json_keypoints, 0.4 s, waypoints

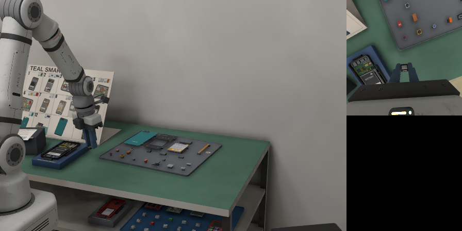R 473 -31 873, 11 -4 -99, -32 -95 0, 19. Base. Camera -952 -995 1539, 87 39 -31, 41 -91 -1
{"arm": {"points": [459.7, -25.9, 992.5, 479.7, -12.3, 873.3, 467.2, -49.8, 873.5]}, "base": [0.0, 0.0, 0.000]}

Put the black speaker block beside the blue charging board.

{"arm": {"points": [416.0, 61.7, 991.8, 433.5, 78.9, 872.8, 430.2, 41.7, 872.8]}, "base": [0.1, 0.0, 0.000]}
